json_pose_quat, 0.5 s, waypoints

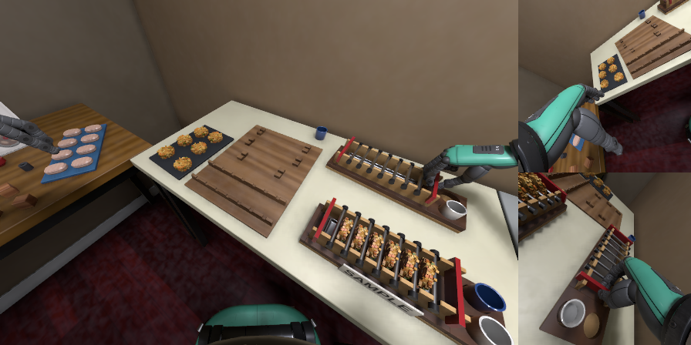R 412 -479 68, 1 1 -100, 65 76 1, 1, tips 14 39 124, 17 56 124, 5 55 125, -10 43 56, -22 42 51. L 346 395 220, 0 -1 -100, -90 43 0, 96, tips 15 12 123, 21 -106 124, 4 -106 125, -13 -107 122, -28 -104 102. Base. Camera 143 -2 423, 67 -2 -74, -3 -100 0
{"right": {"position": [0.412, -0.479, 0.068], "rotation": [0.005, 0.348, 0.937, 0.005], "gripper": 0.001, "thumb": [0.014, 0.039, 0.124], "index": [0.017, 0.056, 0.124], "middle": [0.005, 0.055, 0.125], "ring": [-0.010, 0.043, 0.056], "little": [-0.022, 0.042, 0.051]}, "left": {"position": [0.346, 0.395, 0.220], "rotation": [0.002, 0.532, -0.847, 0.002], "gripper": 0.096, "thumb": [0.015, 0.012, 0.123], "index": [0.021, -0.106, 0.124], "middle": [0.004, -0.106, 0.125], "ring": [-0.013, -0.107, 0.122], "little": [-0.028, -0.104, 0.102]}, "base": [0.000, 0.000, 0.000]}

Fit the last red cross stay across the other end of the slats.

{"right": {"position": [0.412, -0.480, 0.056], "rotation": [0.004, 0.351, 0.936, 0.004], "gripper": 0.000, "thumb": [0.019, 0.076, 0.103], "index": [0.020, 0.037, 0.116], "middle": [0.005, 0.037, 0.115], "little": [-0.021, 0.041, 0.051]}, "left": {"position": [0.346, 0.394, 0.221], "rotation": [-0.001, 0.536, -0.844, 0.001]}}
